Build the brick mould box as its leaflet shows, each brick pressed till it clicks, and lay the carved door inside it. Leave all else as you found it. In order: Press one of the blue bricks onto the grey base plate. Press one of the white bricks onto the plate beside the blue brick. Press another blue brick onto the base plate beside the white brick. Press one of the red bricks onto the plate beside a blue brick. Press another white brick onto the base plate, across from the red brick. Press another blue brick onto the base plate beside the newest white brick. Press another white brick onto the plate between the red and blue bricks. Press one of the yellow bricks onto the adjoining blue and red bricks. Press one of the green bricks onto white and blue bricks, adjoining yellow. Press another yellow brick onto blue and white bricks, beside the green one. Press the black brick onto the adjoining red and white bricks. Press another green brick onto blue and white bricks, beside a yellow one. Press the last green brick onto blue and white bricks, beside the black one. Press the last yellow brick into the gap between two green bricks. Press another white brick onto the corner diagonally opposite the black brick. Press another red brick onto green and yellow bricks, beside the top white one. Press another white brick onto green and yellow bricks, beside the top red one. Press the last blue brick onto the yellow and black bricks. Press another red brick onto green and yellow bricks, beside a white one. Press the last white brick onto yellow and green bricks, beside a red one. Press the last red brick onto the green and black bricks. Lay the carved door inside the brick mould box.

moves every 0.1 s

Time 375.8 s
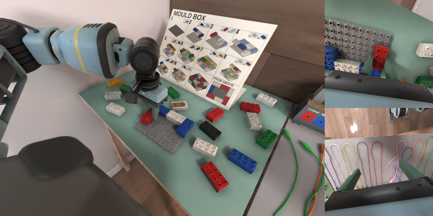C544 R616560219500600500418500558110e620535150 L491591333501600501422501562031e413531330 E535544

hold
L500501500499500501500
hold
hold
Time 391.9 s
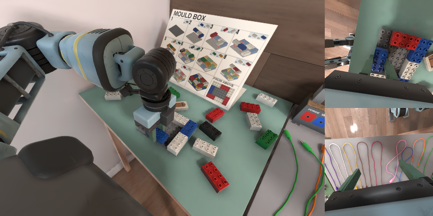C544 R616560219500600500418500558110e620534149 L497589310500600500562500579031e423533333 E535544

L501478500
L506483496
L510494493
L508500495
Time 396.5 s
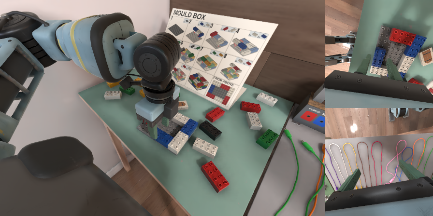C544 R616559219500600500418500558110e620534149 L498582311500600500558500581045e423529332 E535544

L471491534500488501500
L466496539500487500500e460506489
L464499541500487500500e462506487
L464500541500487500500e465507486
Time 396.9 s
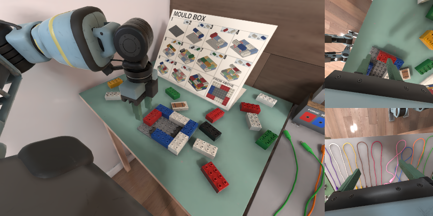C544 R616560219500600501418500558110e620534149 L484580327500600500542500591045e407532328 E535544

R500501500499501500500 L465501541501486501500e470508487
L465500541501486501500
R500500500500500500500 L465501541500487500500
L465501540500487500500
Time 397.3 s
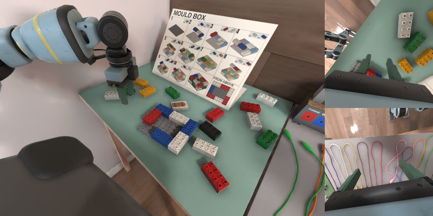C544 R616559219500600500419500558110e620534149 L469579345501600499523500597045e396535323 E535544

L466502538501487501500
L471506534501487501500
L476510528501487500500
L484513518501490500500
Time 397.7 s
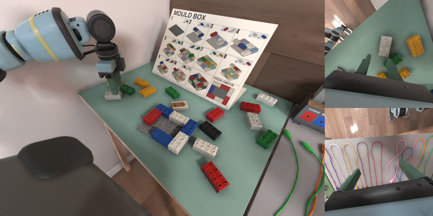C544 R616559219500600500419500558110e620534149 L456582360500600500503500600045e391538320 E535544

L491513510500493500500
L497509504500496501500e501499500
Le500498500
hold
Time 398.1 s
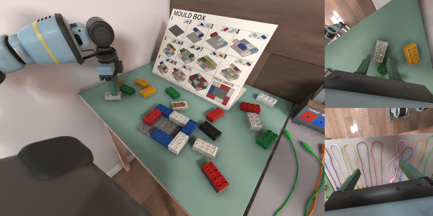C544 R616560219500600500419500558110e620534149 L454586363500600500496500600045e391539320 E535544

R500500500
hold
hold
L500504500
L500509500
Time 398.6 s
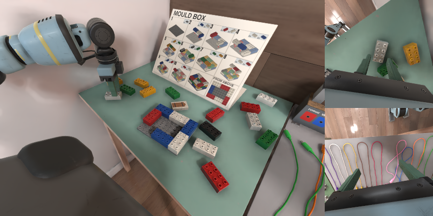C544 R616560219500600500419500558110e620534150 L454587363500600500497500600045e391539320 E535544

L500512499
L500512499
L500511500
L500509500
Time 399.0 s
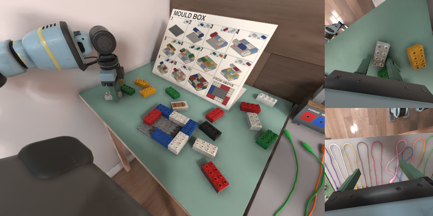C544 R616560219500600500419500558110e620534149 L454592363500600500497500600045e391540319 E535544

hold
L500501500
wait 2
L500500500500500499460
L500500500500500499460
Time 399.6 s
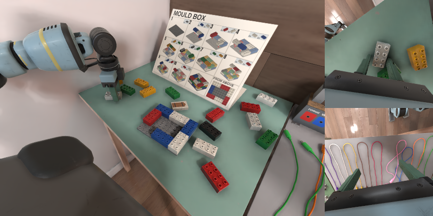C544 R616560219500600500419500558110e620534149 L454593363500600500496500600043e390540319 E535544

L500500500500500500460
L500500500500500500469
hold
hold
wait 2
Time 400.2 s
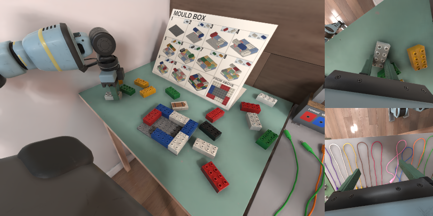C544 R616560219500600500419500558110e620534149 L454593363501600500497500600031e390540319 E535544

L500486500
L501473499
L505471494500503500500
L511477487500507501500
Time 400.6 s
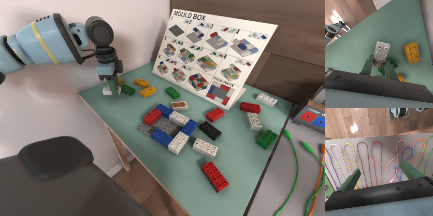C544 R616560219500600500419500558110e620534150 L455584362501600500498500600031e391539319 E535544

L519483477500511500500e505491502
L526489467500514500500
L531494460500515500500
L533498458499516500500
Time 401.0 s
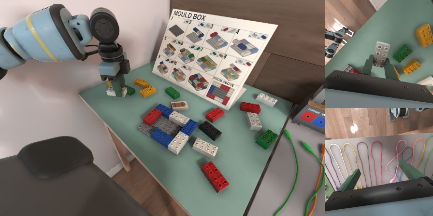C544 R616560219500600500419500558110e620534150 L465579348500600501517499598031e394536321 E535544

L533500458499516500500
L533500458499515499500e520490510
L532501459499515499500
L531501460500516500500
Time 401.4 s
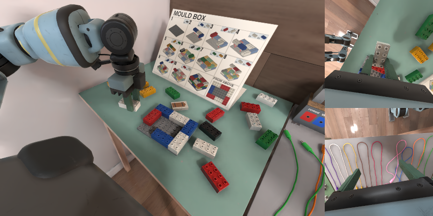C544 R616560219500600500419500558110e620534150 L479579330500600500540500592031e402532326 E535544

L527503465500516500500
L523505471499515500500
L516508480499512499500
L510510487500509499500
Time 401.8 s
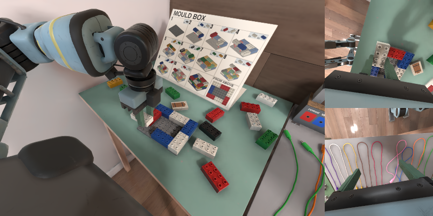C544 R616560219500600500419500558110e620534150 L489581317500600500559500581031e413531330 E535544

L504506494
hold
L500500500
hold
hold
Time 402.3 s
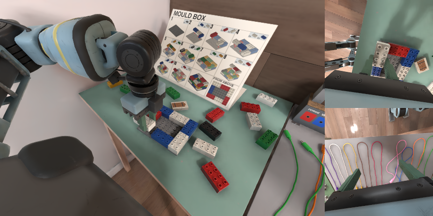C544 R616560219500600500419500558110e620534149 L490583315500600500562499579031e414532330 E535544

L501504501
L502508502500499500500
L501512501
L501513501e501501500
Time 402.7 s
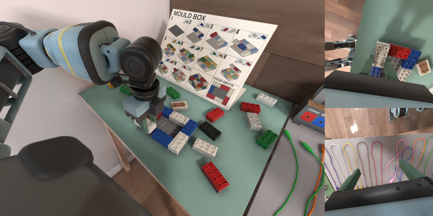C544 R616560219500600500419500558110e620534149 L490587316500600500561500579031e414533331 E535544

L501511500e501501501
L501507500
hold
hold
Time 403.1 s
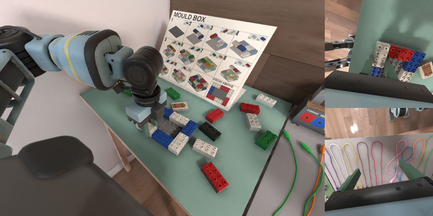C544 R616561220500600500419500558110e620534149 L491591316500600500561499579031e415535331 E535544

hold
L500500500
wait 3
L501501500
hold
L501503501
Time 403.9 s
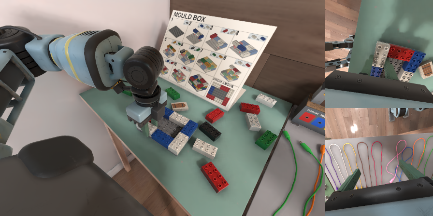C544 R616561220500600500419500558110e620534149 L491591316501600500561499579031e415535331 E535544

L500506501
L500511500499500499500
L500517499498500498500
L500517499
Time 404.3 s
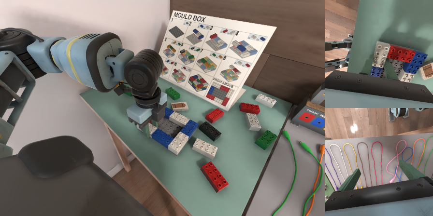C544 R616561220500600500419500558110e620535150 L492593317501600500561499579031e415536332 E535544

hold
hold
L500508499499500501500
L500502500500500501500
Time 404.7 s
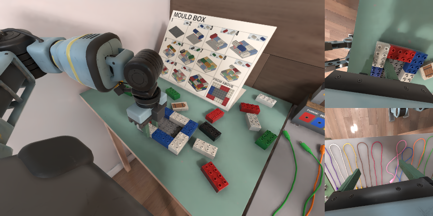C544 R616561220500600500419500558110e620535150 L492592317501600500561499579031e415536332 E535544

L500501500
hold
hold
L500501499500500501500
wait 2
L499501500500500501510
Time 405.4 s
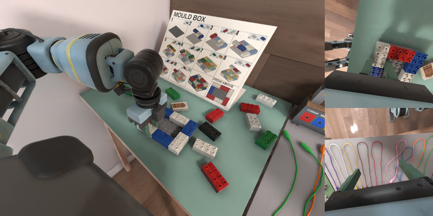C544 R616561220500600500419500558110e620534149 L492592316501600500561499579031e415536331 E535544

hold
hold
L500500500
L500498500
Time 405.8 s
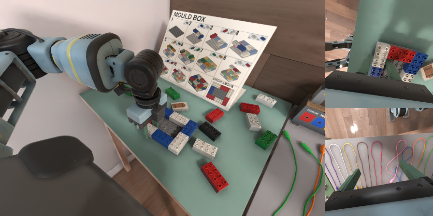C544 R616561220500600500419500558110e620534149 L491593316500600500561500579041e415536331 E535544

L500490500
L501482500
L501486500
L500495500
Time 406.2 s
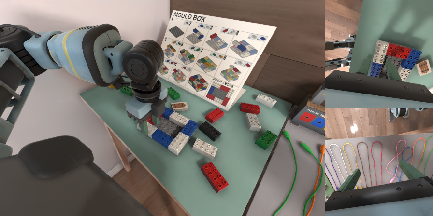C544 R616561220500600500419500558110e620534149 L491587316500600500561500579041e415534331 E535544

hold
L500500500
L499499501500498500537
L496491507501492501500
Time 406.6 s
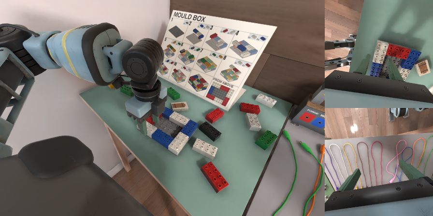C544 R616561220500600500419500558110e620534149 L491587317500600500559500581054e415534331 E535544

L491483514502485501500e490492496
L486485521502476501500e487492494
L482491527503468502500e485497494
L480496530504465502500e485500494
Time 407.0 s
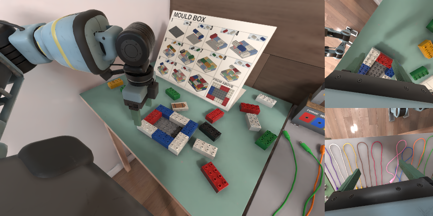C544 R616561220500600500419500558110e620534149 L485581327497600503523497597078e410532329 E535544

L480498530504465501500e486502494
L480499530505465501500e485501494
L480500530505465501500
L480500530505465500500
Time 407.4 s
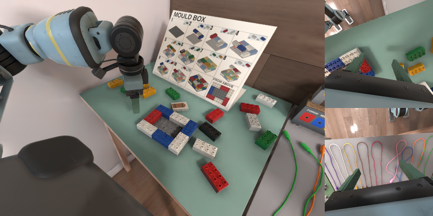C544 R616561220500600500419500558110e620535149 L476581340494600507471491595078e404533327 E535544

L480501530506465500500
L481500530506465500500
L481500530507465499500
L481500530507465499500e493498496
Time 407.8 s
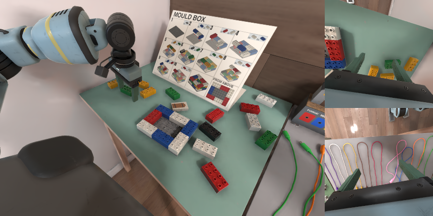C544 R616561220500600500419500558110e620535149 L468581353490599512427485566078e400534325 E535544

L480500530507466498500
L480499530508466498500
L480500530508466498500
L481500530508466497500
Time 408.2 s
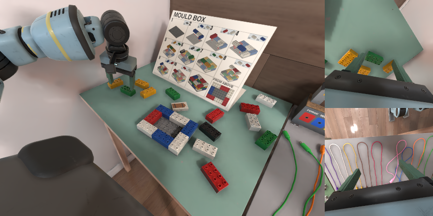C544 R616561220500600500419500558110e620535149 L460581365487598516405483526078e398535324 E535544

L481500530508466497500
L480501530509466497500
L480502529510466496500e499499499
L481505528510467496500
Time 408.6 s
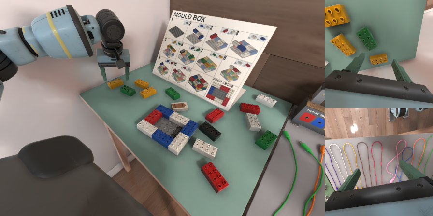C544 R616561220500600500419500558110e620534149 L451581379483596520406490467078e398535324 E535544

L483508526509468496500
L487513519508473496500
L493514512506481497500
L497508505504490499500
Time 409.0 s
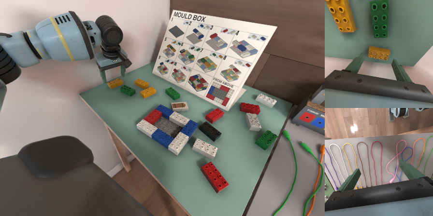C544 R616561220500600500419500558110e620534149 L446586387480595523424499435078e399537324 E535544

L499503501
hold
L500500500
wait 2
L500504500
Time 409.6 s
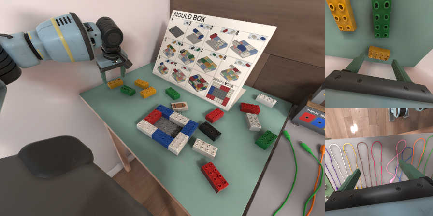C544 R616561220500600500419500558110e620534149 L446587387479595523424500435078e398537324 E535544

L499509500
L498512500
L499512500
L500511500
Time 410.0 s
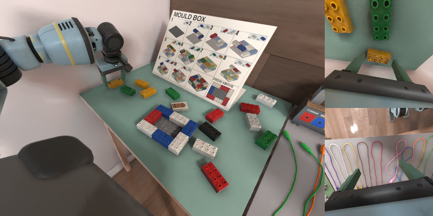C544 R616561220500600500419500558110e620534149 L446591387479595523424500435078e398539324 E535544

L500509500
hold
L500502500
hold
hold
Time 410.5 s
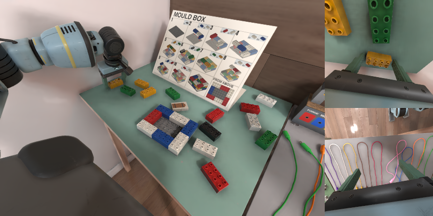C544 R616561220500600500419500558110e620534149 L446593387479595523424500435078e398539324 E535544

hold
L500500500500500499460
L500500500500500499460
L500500500500500500460
L500500500500501500490
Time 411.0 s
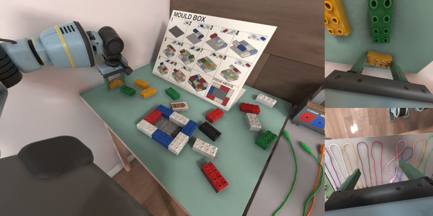C544 R616561220500600500419500558110e620534149 L446593387480595524424500435063e398539324 E535544

L500500500500500500490
L500500499500500500490
hold
L500500500
hold
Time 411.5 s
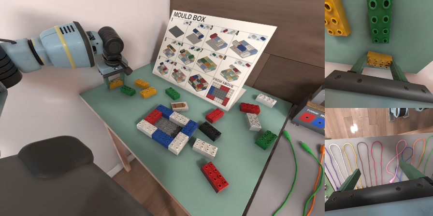C544 R616561220500600500419500558110e620534149 L446593387480595524424500435063e398540324 E535544

hold
hold
L500486500
L501473499e501490499
L506470495500499500500
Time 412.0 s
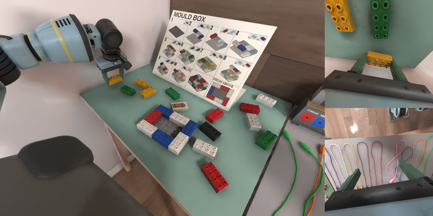C544 R616561220500600500419500558110e620535149 L446586387480595524424501435063e398538324 E535544

L513476488500498500500
L523485478500497500500
L533490470500496500500
L538495466499496500500e515494507
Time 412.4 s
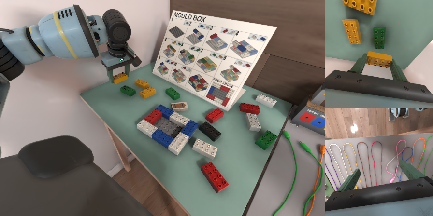C544 R616561220500600500419500558110e620535149 L457580376479595523427501432063e401535325 E535544

L539498464499497500500e519491508
L539500463500497500500
L540501463500496500500
L540500463500496500500
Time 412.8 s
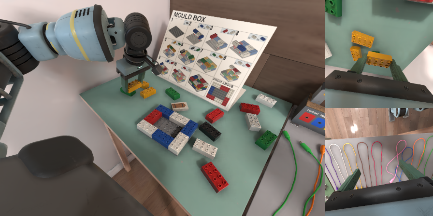C544 R616561220500600500419500558110e620535149 L474580360478595522431500428063e410532329 E535544

L540500463500496500500e530493509
L538501463499496500500e534492508
L538501464499496499500e536494507
L533504469500496499500e531496505
